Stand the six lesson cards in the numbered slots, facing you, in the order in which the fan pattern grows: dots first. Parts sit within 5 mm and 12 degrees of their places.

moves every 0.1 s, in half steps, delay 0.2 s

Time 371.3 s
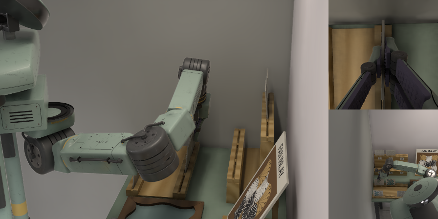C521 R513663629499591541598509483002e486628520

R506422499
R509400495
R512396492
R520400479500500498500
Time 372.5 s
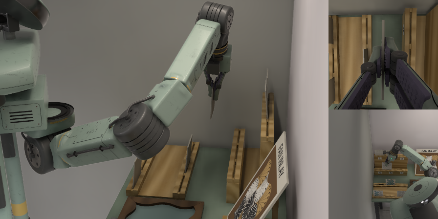C521 R529621603502591541598505483002e479615519

R550472407
R552474409499500496500
R555478412497500495500
R559490427497500495500
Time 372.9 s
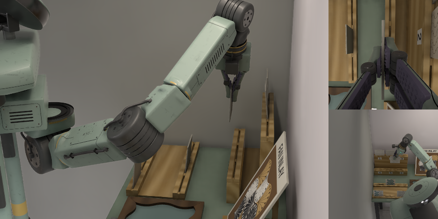C521 R539615583504591541599503483002e478614517

R561504451497500495500
R553512472
R537512488499502496500
R521510495
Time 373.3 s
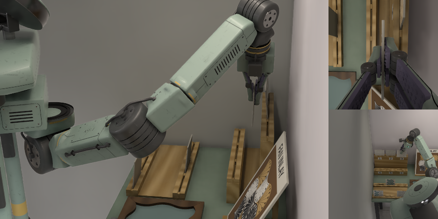C521 R551614569506591540599501483002e480613521

hold
R504500501
hold
R500500500
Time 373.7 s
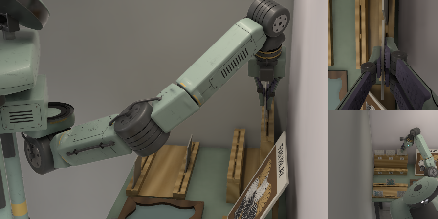C521 R555615568508591540598499483002e481613522

R502502500
R506504501
R508506499
R506510499
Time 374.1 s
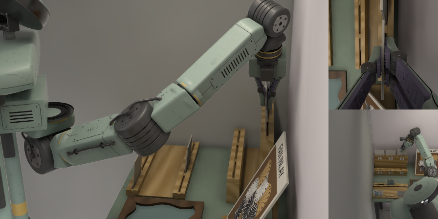C521 R556615568508591540598499483002e481613522

R504510499
R502512498
R502512500
R500512500
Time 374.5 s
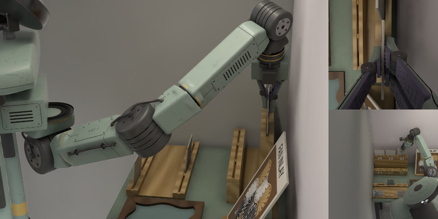C521 R557617568508591540598499483002e482615522

R500510500
R500510500
R500508500
hold
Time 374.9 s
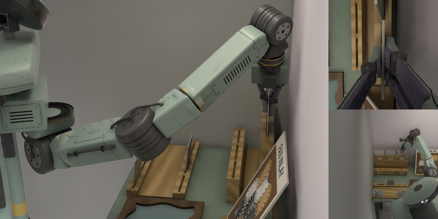C521 R557620568508591540598499483002e482616521

hold
R500502500500500500518
hold
hold
hold
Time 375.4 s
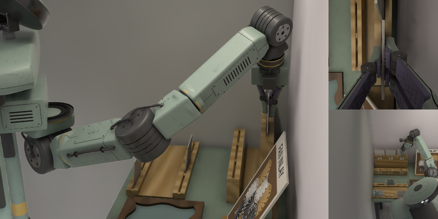C521 R557620568508591540599499483006e482616520

hold
hold
R500494498
R501480494
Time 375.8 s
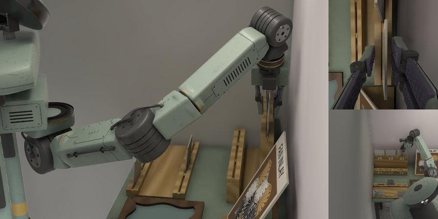C521 R557620568508591540598499483024e482616520

R499460492502500498500
R496440487503500496500
R486436486503500496500
R464448488
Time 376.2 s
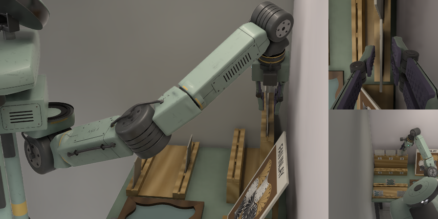C521 R557615566509591541598498483024e481612523

R440474494
R416496502502500500500
R403516508
R402534514499500504500
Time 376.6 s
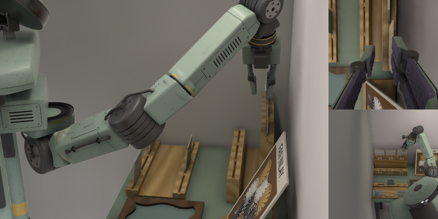C521 R547606565510590542598497483024e474611516

R404548518e441530439
R411556522501498506500e432516446
R411560524501498506500e435522451
R413560524501498508500e448532459
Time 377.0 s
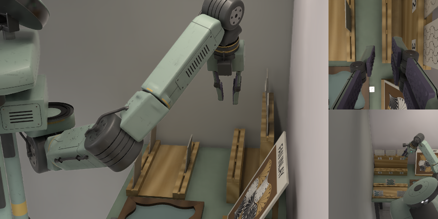C521 R527613568510591541598498482024e461616503

R413562524e453536464
R411560524501500506500
R409560523501500506500
R413558522501500508500
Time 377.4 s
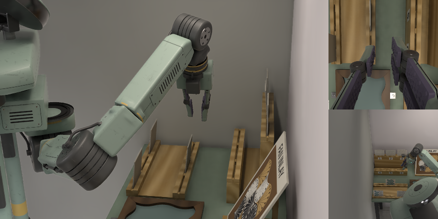C521 R508626573506591541599501483024e450623495

R415560524
R413560524501498506500
R417554521501498506500
R432546519501500506500
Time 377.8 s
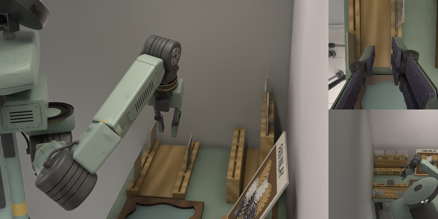C521 R489639578503591541598505482024e441631490

R447536515e471516491
R464524510
R479514505
R491506503500498502500
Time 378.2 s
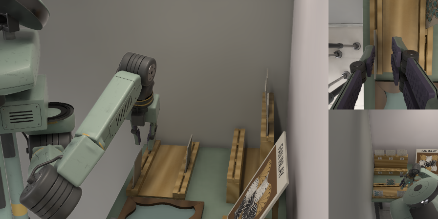C521 R476648582501591541598507482024e435635488

hold
hold
hold
R500512500
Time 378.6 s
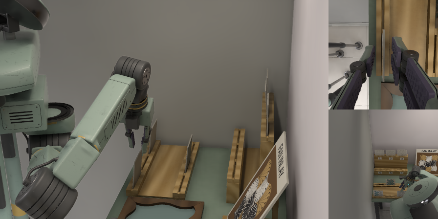C521 R474649582499591541598508483024e435635488

R498526500
R496540501
R496550501
R496546499
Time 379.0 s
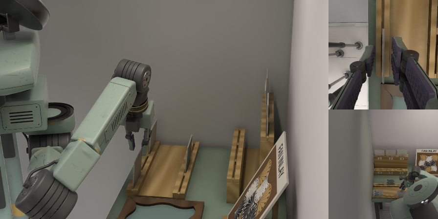C521 R474653582499591541598508483024e434638487

R496538499
R498524500
R498514500
R500506500
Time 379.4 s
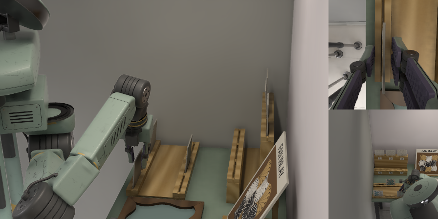C521 R473662582499591541598508483024e432644486

R500502500
hold
hold
R500500500500500500476
hold
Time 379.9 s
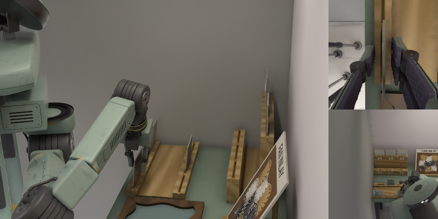C521 R473663582499591541598508483024e432645486

hold
hold
hold
hold
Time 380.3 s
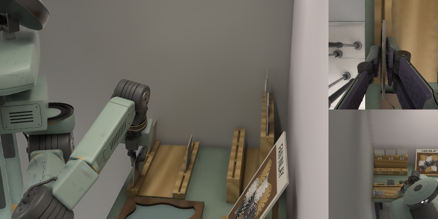C521 R473663582499591541598508483003e432645486

hold
hold
R500490500
R502474500
R504448499
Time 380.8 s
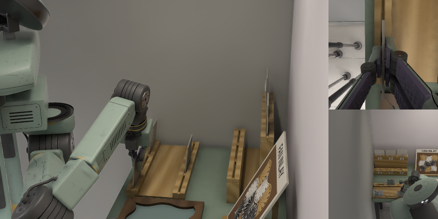C521 R473663582499591541598508483002e432644486

R508418499e515442509
R516400503e522428514
R525400510e533428520
R547418524e550432529
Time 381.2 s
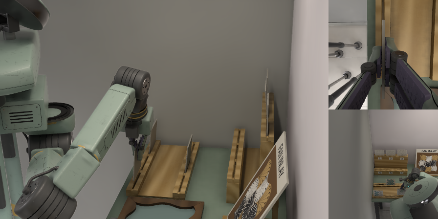C521 R474649582500591541598508483002e435633488

R570450542500500498500
R588476555
R593494560501502496500
R597502563501502496500
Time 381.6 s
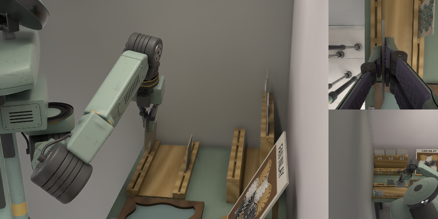C521 R486634588499591541598508484002e449620496

R595506563
R595506563501500494500
R595506561499500494500e583502559
R599504563499502494500e584508565
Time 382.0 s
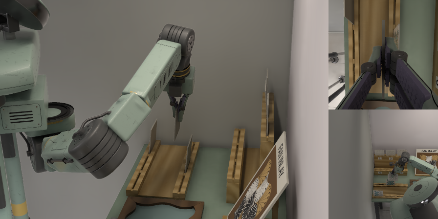C521 R506634602500591541598507483002e465614507

R597506563
R595508561501502496500
R595510561501500494500
R585524549499500494500
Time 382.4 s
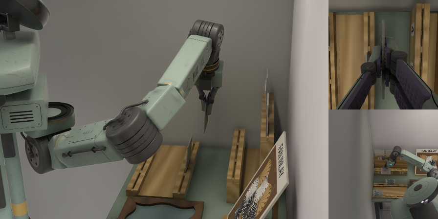C521 R526635615503592540598505483002e482614522

R568542532499502494500
R542546513
R522538502501500496500
R511524498
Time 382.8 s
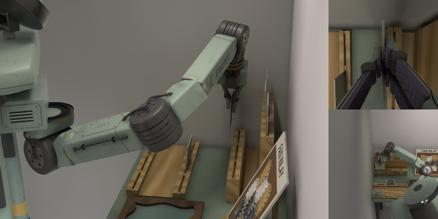C521 R542641624505592540598502483002e490617531

hold
hold
hold
R502502498
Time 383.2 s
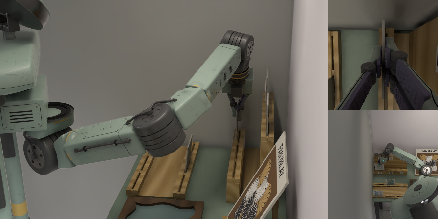C521 R544645624507591540599500483002e490618530

R506506499
R508508499
R506510499
R504510499
R502510500
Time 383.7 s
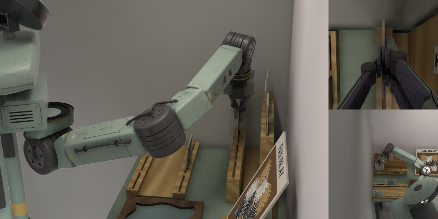C521 R546646623507591540599500483002e490619531

R500512500
R498512500
R500510500
R500510500
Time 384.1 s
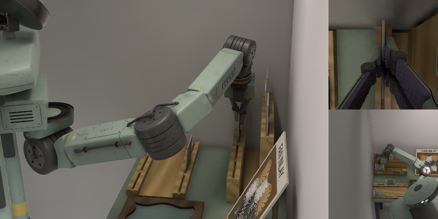C521 R546649623507591540599500483002e490620530

hold
R500502500
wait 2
R500502500500500500518
hold
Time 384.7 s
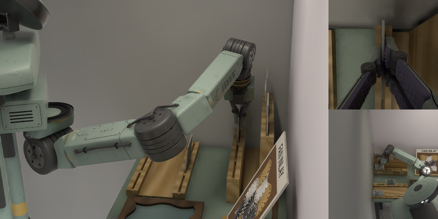C521 R546650623507591540599500483002e491621530

hold
hold
hold
hold
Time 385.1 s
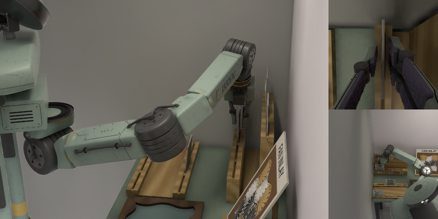C521 R546650623507591540599500483023e491621530

R500492498
R499476494500500498500
R498454489502500498500
R496434485503500496500
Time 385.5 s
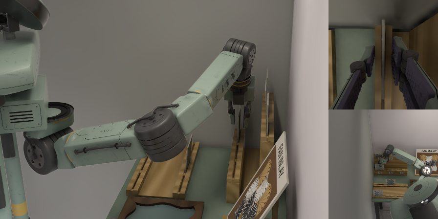C521 R546649623507591540599500483024e490620530

R480436487503500496500
R453458490502500498500
R425480498
R406498507
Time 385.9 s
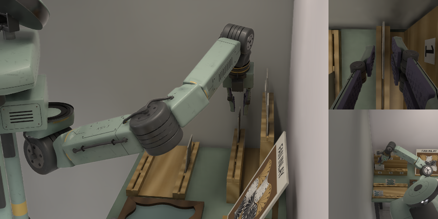C521 R543637620509590542599498483024e486615527

R396512515499500504500
R395524523499500506500
R396530527501500508500e500522488
R395530531501500508500e509526495
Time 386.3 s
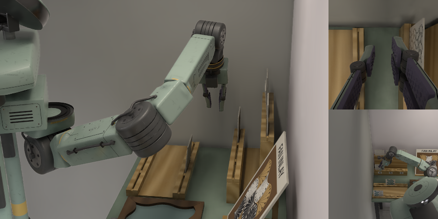C521 R523637622509590542598499482024e480614520

R397532534500498510500
R397532534498498510500
R408528529499500508500
R421524523501500506500
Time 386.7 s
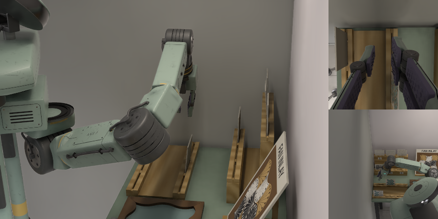C521 R500644629503591542598504483024e481616520

R440518518501498506500
R461512514
R481506507
R491502503
